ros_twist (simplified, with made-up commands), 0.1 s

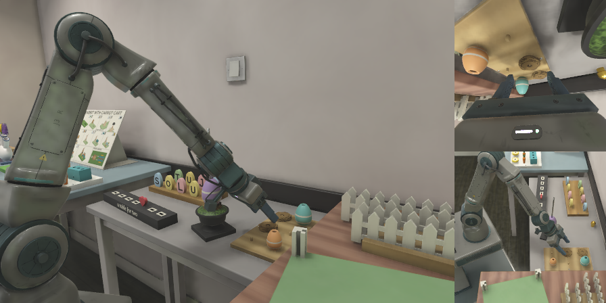R 423 -388 63, 44 -47 -77, 73 68 0, 71. Base. Camera -323 -451 381, 96 20 -19, 20 -98 -4

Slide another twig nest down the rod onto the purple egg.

twist: {linear: {x: 0.023, y: -0.023, z: -0.064}, angular: {x: 0.00, y: 0.00, z: 0.00}}
gripper: {position: 0.071}
cmd_vel: {linear: {x: 0.000, y: 0.000}, angular: {z: 0.00}}
